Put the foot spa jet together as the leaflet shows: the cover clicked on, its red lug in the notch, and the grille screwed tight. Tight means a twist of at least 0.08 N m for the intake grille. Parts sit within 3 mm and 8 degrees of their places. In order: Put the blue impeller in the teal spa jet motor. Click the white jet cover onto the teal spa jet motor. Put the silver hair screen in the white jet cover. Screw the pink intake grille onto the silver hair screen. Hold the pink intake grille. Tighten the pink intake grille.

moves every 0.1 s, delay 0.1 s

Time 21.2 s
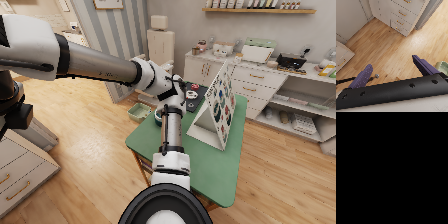C544 R415552279440580497472482594110e503556333

hold
B500501499
B500504498
B500507495
B499511493
B499515490
B499519488
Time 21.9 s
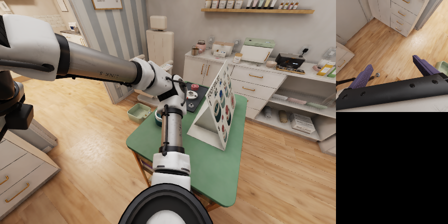C544 R415552279440580497472482594110e503556333

B500522486
B500526484
B499529482
B499532480
B499534478
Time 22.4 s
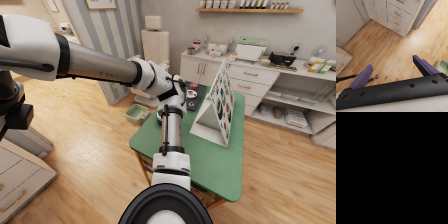C544 R415552279440580497472482594110e503556333

B499537476
B499539475
B499541473
B499543472
B499545471
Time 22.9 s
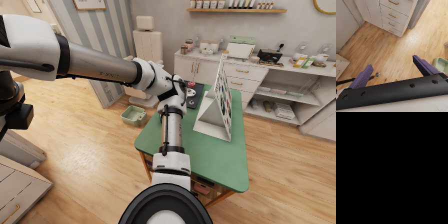C544 R415552279440580497471482594110e503556333

B500546471
B500547470
B499547470
B499547470
B499547470
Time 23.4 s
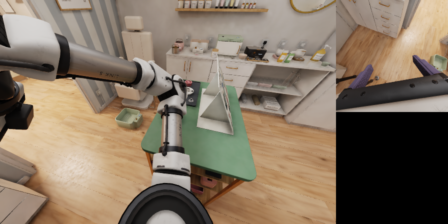C544 R415552279440580497471482594110e503556333

B499547469
B499547470
B499546471
B499544472
B500542472
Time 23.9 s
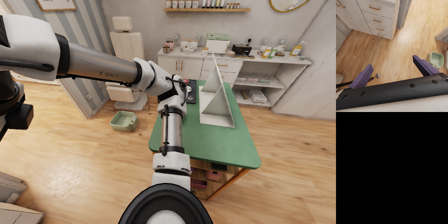C544 R415552279440580497471482594110e503556333

B500541474
B499539475
B499537477
B499534478
B499531480
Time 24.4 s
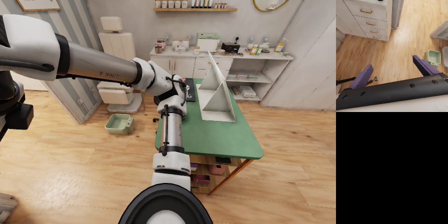C544 R415552279440580497471482594110e503556333

B499527482
B499524484
B499521487
B500518489
B500514491
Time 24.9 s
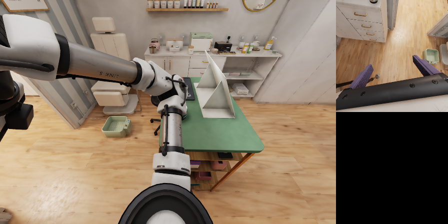C544 R415552279440580497471482594110e503556333

B500510493
B499506496
B500503498
B500503498
B501506495
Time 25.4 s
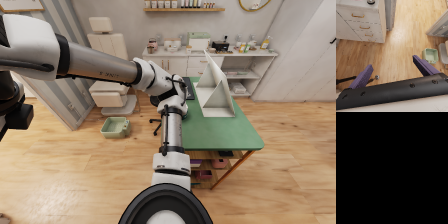C544 R415552279440580497471482594110e503556333

B501511490
B501515485
B501519482
B501523478
B502528474
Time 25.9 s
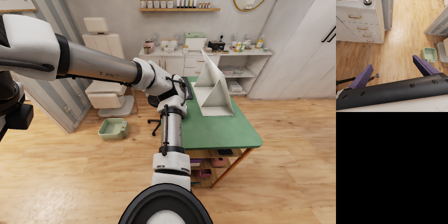C544 R415552279440580497472482594110e503556333

B503531471
B503534468
B503537465
B504540463
B504542461
